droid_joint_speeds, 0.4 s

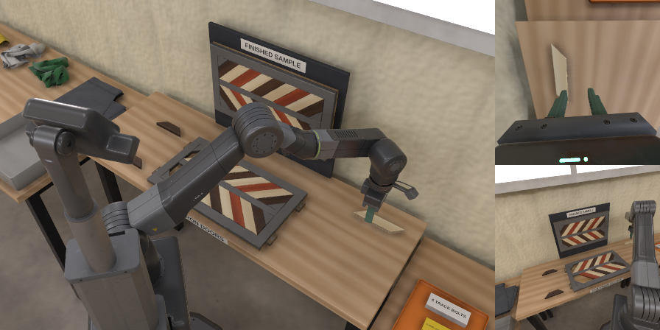R joints 84 63 41 0 76 50, 62 -703 80, 0 0 -100, -71 70 0, 39. Torso joints 478. Base. Camera -690 -170 1124, 70 -15 -70, -21 -98 -1

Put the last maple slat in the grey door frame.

[0.01, 0.40, -0.71, 0.01, 0.32, 0.16, 0.64, 0.000, 0.000, 0.000, 0.000]
